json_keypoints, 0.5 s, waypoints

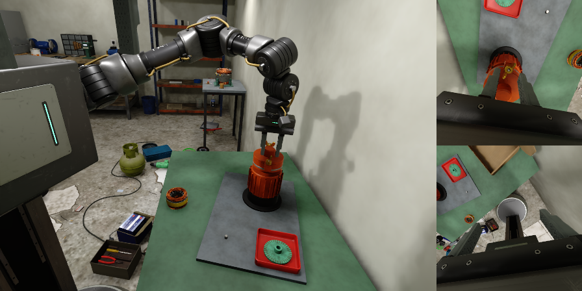R 452 -63 1354, 0 0 -100, 0 -100 0, 110. L 556 448 1030, 0 0 -100, -98 -19 0, 34. Base. Camera 647 -216 1372, -33 83 -45, 92 39 4
{"right": {"points": [452.3, -63.4, 1474.1, 452.3, 1.5, 1354.1, 452.3, -128.5, 1354.2]}, "left": {"points": [555.7, 447.7, 1149.5, 529.3, 442.9, 1029.5, 582.3, 453.3, 1029.6]}, "base": [0.0, 0.0, 0.000]}

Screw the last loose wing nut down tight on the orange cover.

{"right": {"points": [452.3, -64.1, 1474.1, 452.3, 0.8, 1354.1, 452.3, -129.2, 1354.1]}, "left": {"points": [556.1, 448.2, 1121.1, 529.8, 454.8, 1001.1, 582.4, 442.3, 1001.1]}}
